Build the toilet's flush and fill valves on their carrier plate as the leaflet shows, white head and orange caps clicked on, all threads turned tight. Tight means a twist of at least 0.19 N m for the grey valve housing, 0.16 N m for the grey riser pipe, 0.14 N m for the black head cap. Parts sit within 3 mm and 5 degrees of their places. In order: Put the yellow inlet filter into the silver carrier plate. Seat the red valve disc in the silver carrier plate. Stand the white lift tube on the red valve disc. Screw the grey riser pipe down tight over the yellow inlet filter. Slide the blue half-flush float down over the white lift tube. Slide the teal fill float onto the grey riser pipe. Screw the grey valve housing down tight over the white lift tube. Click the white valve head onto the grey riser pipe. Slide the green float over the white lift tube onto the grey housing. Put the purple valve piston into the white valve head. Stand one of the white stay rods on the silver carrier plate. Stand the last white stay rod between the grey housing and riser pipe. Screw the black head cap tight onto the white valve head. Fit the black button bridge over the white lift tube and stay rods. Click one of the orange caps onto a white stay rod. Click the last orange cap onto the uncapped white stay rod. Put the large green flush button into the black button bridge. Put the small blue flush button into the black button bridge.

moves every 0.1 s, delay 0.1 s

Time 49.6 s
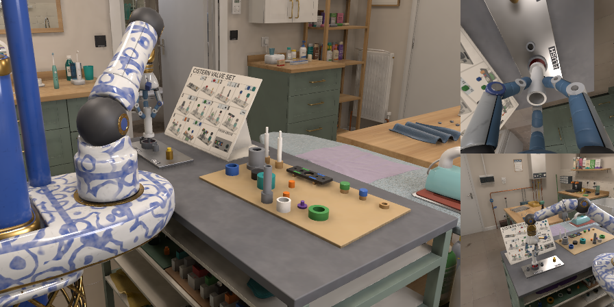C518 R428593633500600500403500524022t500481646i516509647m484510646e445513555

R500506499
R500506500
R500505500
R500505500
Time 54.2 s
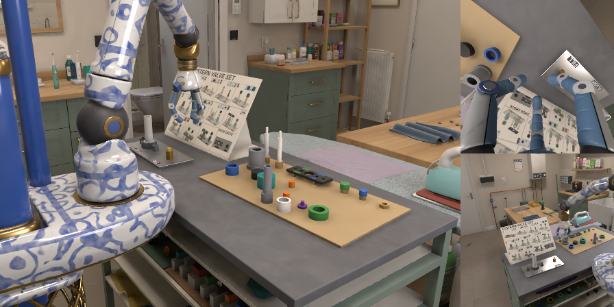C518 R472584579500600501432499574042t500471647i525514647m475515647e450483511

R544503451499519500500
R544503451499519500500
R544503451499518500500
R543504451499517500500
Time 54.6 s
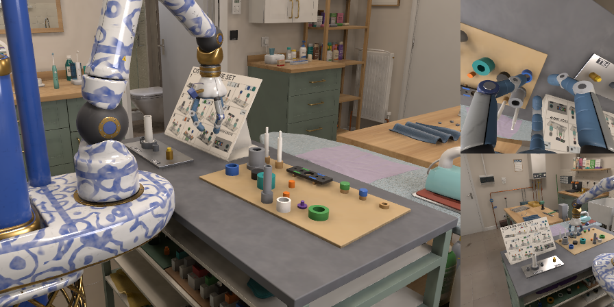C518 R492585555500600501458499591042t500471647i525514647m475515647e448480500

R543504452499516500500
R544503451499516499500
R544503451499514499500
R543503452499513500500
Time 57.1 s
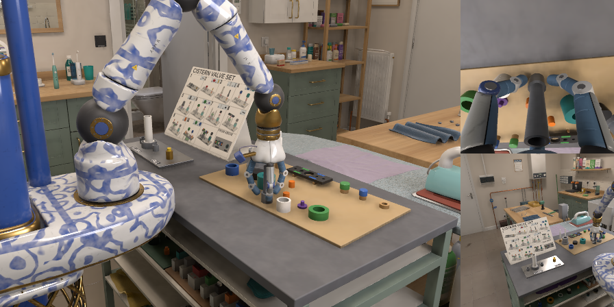C518 R525618516500600500493500600037t500474647i523513647m476514647e476491498

Rt500505500i495497500m505498500
Rt500505500i495497500m505498500
Rt500499500i499500500m502499500
R500500500t500506497i492495495m508495496
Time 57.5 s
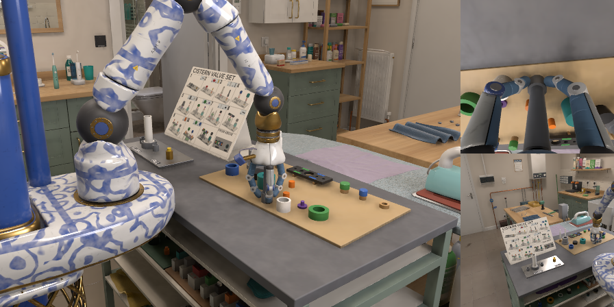C518 R525619516500600500493500600028t500478647i518511648m480511647e477492498

Rt500512494i484491491m515491492
R499499500t500517492i479488487m521488488
R498490502i480488489m520489489
R494482506499499500500
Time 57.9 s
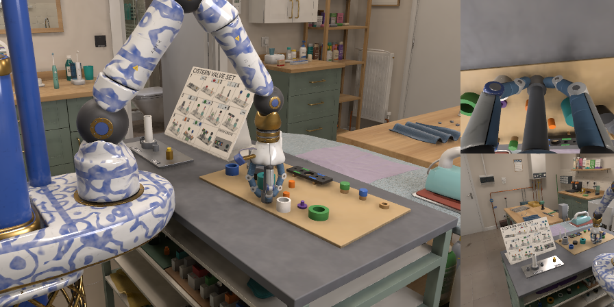C518 R525618516500600500493500600025t500479646i517510646m482510646e477492498

R482480518499492500500i481488489
R470482531500485500500
R462486541500477500500
R457490545500471501500
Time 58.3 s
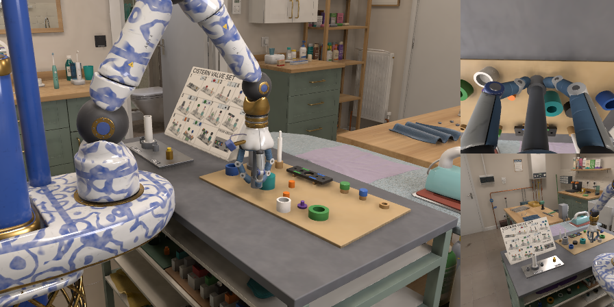C518 R516610526501600500479500598025t500479646i516510646m482510646e469487499

R457493545500467501500
R458495543500465501500
R460495541500465500500
R462495540500464500500
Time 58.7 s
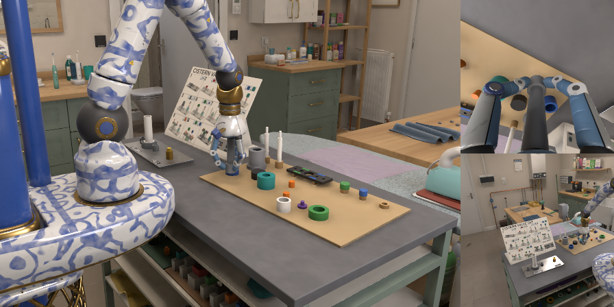C518 R499608545500600500435501576025t500479646i516510646m482510646e462485503

R463495539500464501500
R464496538500464501500
R463496538500465501500i482487489m519489489
R462495539501465500500
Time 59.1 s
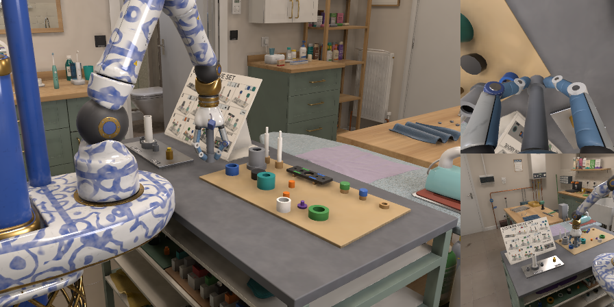C518 R484606562500600499406501534025t500479646i516510646m482510646e460485508

R461494540501464500500
R461494541500465501500
R459495544500466501500
R458495545501468500500
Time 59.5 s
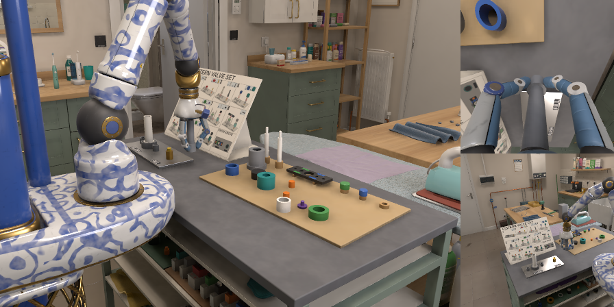C518 R468603579500600499402500483025t500479646i517509646m482510646e460488516

R459496542501473500500
R465498535501480500500
R475503525501488501500
R485506515501494501500
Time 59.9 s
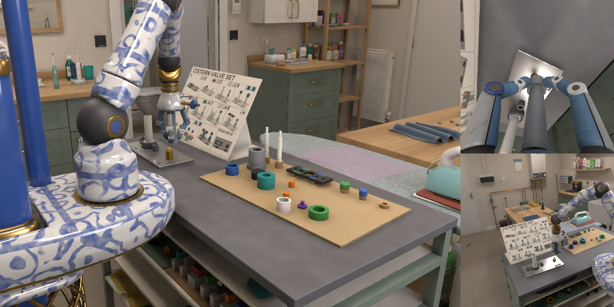C518 R453603596500600499414500449025t500479646i517509646m482510646e460494528

R493506507
R498505503
R501503500
hold
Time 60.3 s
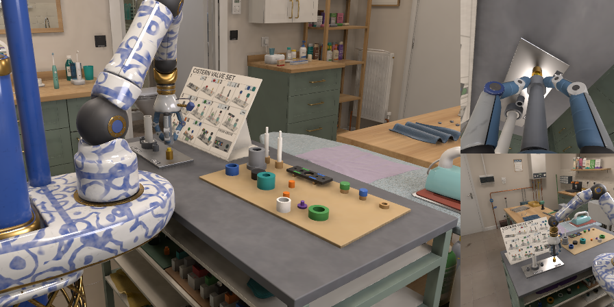C518 R450605599500600500416500446025t500479646i517509646m482510646e461497532

hold
R500500500
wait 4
R500501500
R500503499
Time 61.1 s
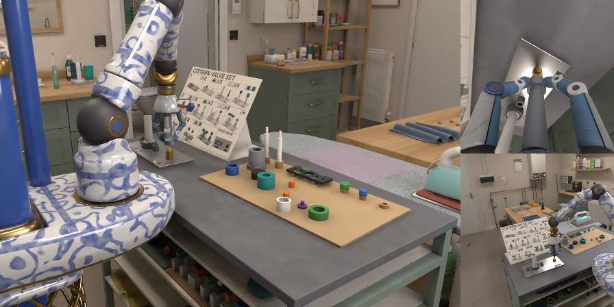C518 R450605599500600500416500446025t500479646i517509646m482510646e461497532

R499505499500500499500
R499506500
R499505500i482487489m518489490
R499505500
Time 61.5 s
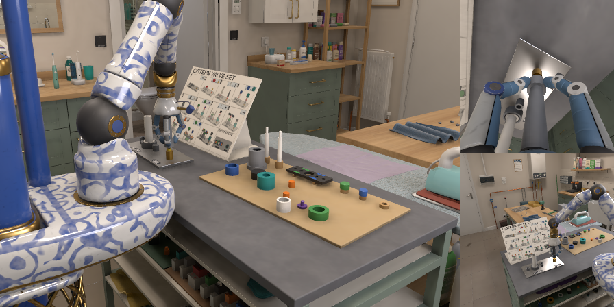C518 R450608599500600500416500446025t500479646i517509646m482510646e461497533

R499505500
R500505500
R501505500
R500506499
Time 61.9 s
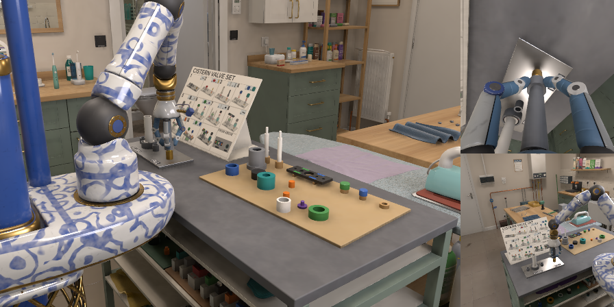C518 R450610599500600500416500446025t500479646i517509646m482510646e461498534

R500506500
R500505500
R500499500
hold
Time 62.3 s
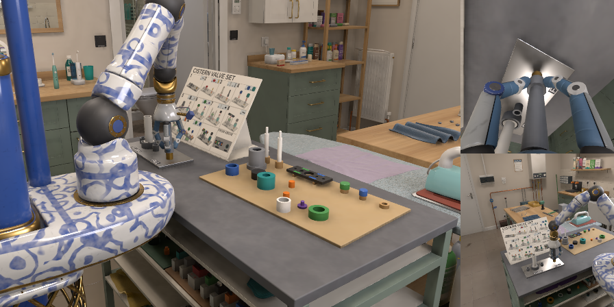C518 R450612599500600500416500446025t500479646i517509646m482510646e461499535

hold
hold
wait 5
R500501500
R500503500i483487489m517488490
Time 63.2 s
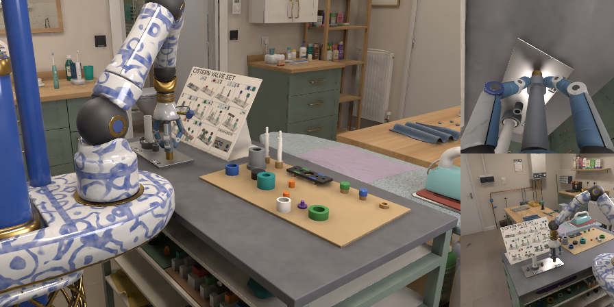C518 R450611599500600500416500446025t500479646i517509646m482510646e461499535

R501504500
R501504500
R500504500
R500500500
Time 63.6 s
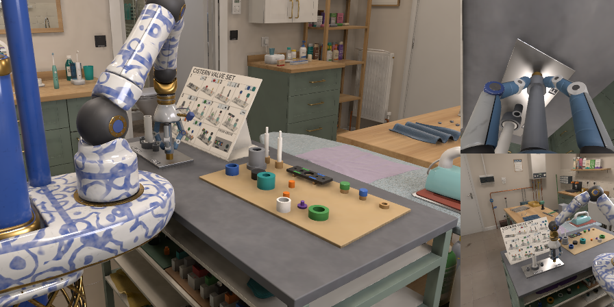C518 R450613599500600500416500446025t500479646i517509646m482509646e461500535

hold
hold
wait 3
R500500500500513500500
R500501500500528501500t500524487i475482482m525484483
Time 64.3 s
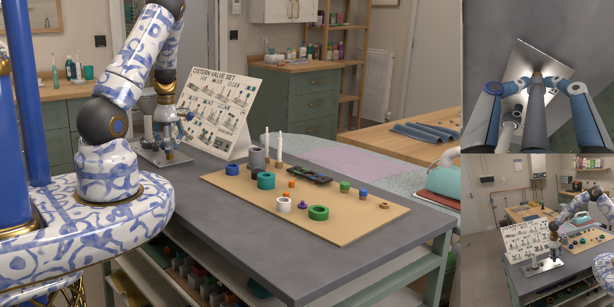C518 R450613599500600500415500448025t500479646i517509646m482509646e461500535

R499501500500541501500t500526485i472481479m528482480
R499501500500550500500i471481479
R499501500500555500500t500526485m528482480
R499500500500556500500
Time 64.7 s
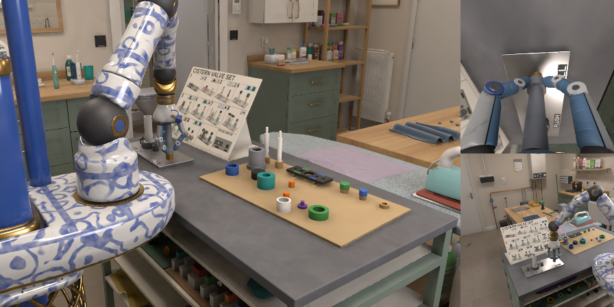C518 R450613599501600500400501508024t500479646i517509646m482509645e457498536

R499500500500555500500
R499501500500555500500
R499501500501555501500
R499500500501555501500
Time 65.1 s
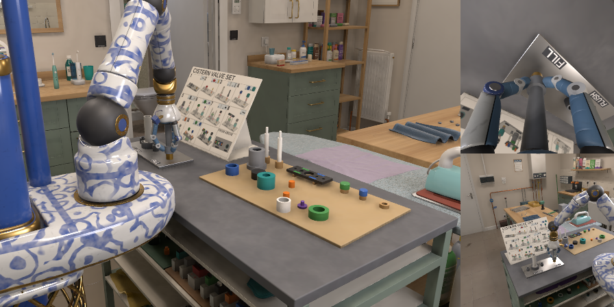C518 R450613599501600499437501578024t500479646i517509646m482509645e450497538

R499500500500555500500
R499501500500555500500
R499501500500555501500
R499501500500556501500
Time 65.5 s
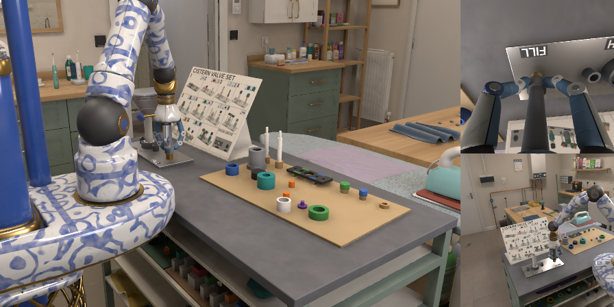C518 R451613599501600499512501599024t500480646i516509646m482509646e444496539

R498501500500556500500
R498501500500555500500
R499501500500555500500
R499501500500555501500
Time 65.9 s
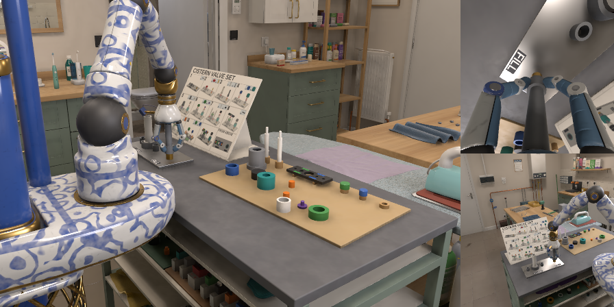C518 R451613599500600499580501560024t500480646i516509646m482509646e438496540

R498501500500556500500
R498501500500555500500
R498501500500555500500
R498501500500555501500
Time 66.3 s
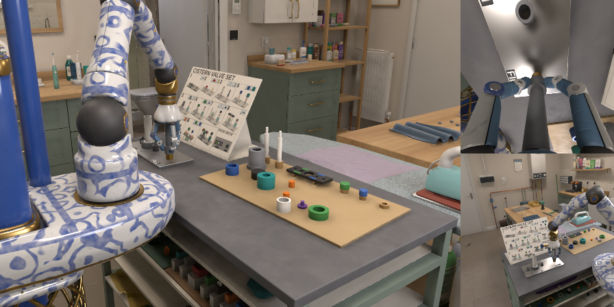C518 R451613599500600499599500483024t500480645i517510646m482510646e432497541

R498501500500555500500e481504503
R498501500500554500500
R498501500500547500500
R498501500500536500500t500520490i478484485m522486486
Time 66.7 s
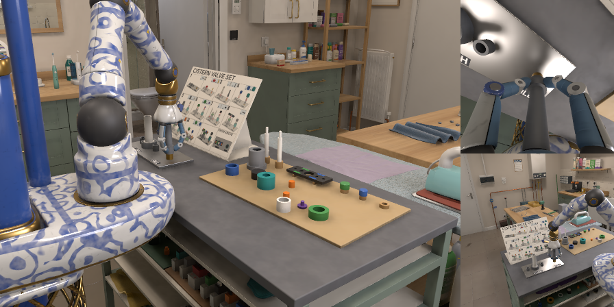C518 R451613599500600499558500418024t500480645i517509646m482510645e425498542

R498501500500519500500t500507497i492494496m508495496
Rt500499500i500501500m499500500
R499501500500498501500t500499500i500501500m498500500
R499501500500495501500t500498500i500501500m498500500
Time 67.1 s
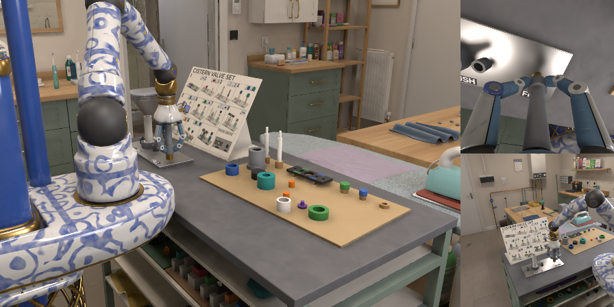C518 R451613599500600500536500407027t500479646i519510646m482511646e422498543

R499501500500484500500t500498500i501501500m498500500
R500501500500472500500t500497500i501501500m497501500
R500500500500459500500t500499500i501500499m498501500
R500500501500450500500i501499499
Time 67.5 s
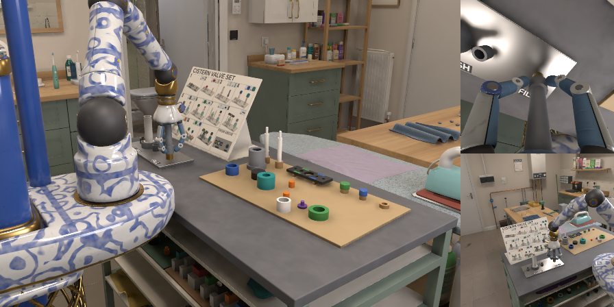C518 R450613599499600499562500421033t500476646i521513647m479512646e424498542

R500500501500445500500
R500500500500445500500
R500499500501445500500
R500499500501445500500t500499500i501501500
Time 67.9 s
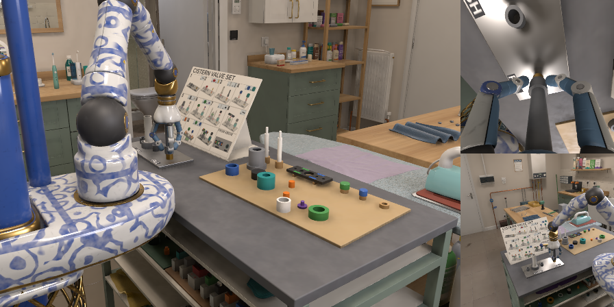C518 R450614599500600499599500488033t500476646i522512646m478512646e430497542

R500499500500445499500t500498500m499501500
R500500500500446499500i502501500
R500500500500445500500
R501500500500445500500
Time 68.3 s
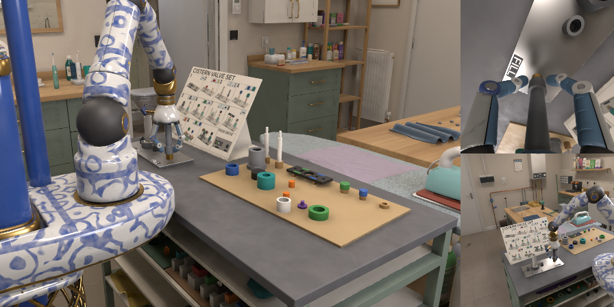C518 R450613599501600499577500563036t500474646i523513646m477513646e436496540

R500500500500446500500t500499501i500501501
R500500500500445500500m499501501
R500500499499445500500
R500499499499445500500t500499500
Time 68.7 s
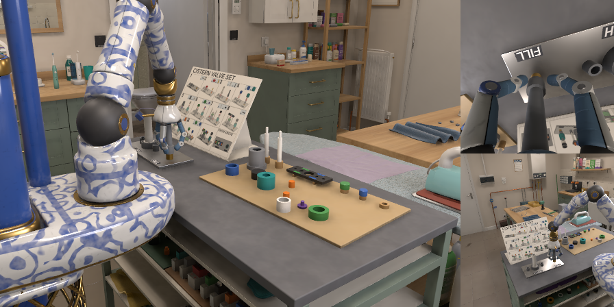C518 R450613599500600499508501600038t500473647i523514647m477513646e443496539

R500499500500445500500
R500500500500445500500
R501500499500445500500
R500500500500446500500
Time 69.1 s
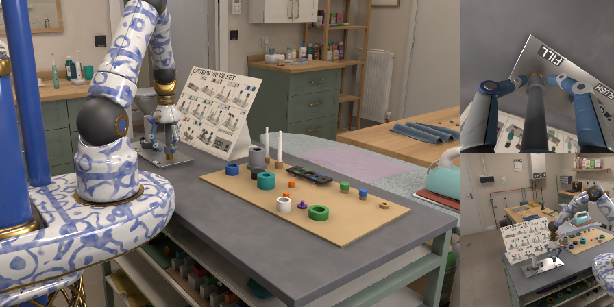C518 R450613599500600499434501575039t500473647i523514647m476514647e450497538

R500500500500445500500
R500500500500445500500
R501500499500445500500
R501500499500445499500
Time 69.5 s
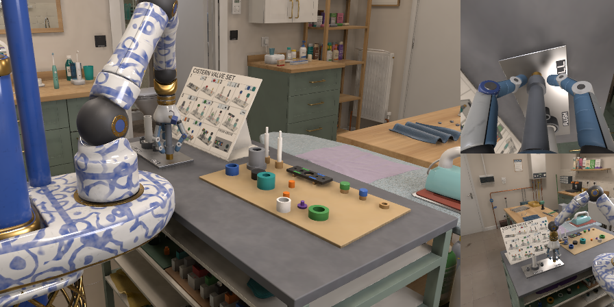C518 R450613599500600499400500504039t500473647i523514647m476514647e456498537

R500500500500445499500e513505499
R500500500500448500500
R500500500500455500500
R501500500500464500500t500503500i497498500m503498500
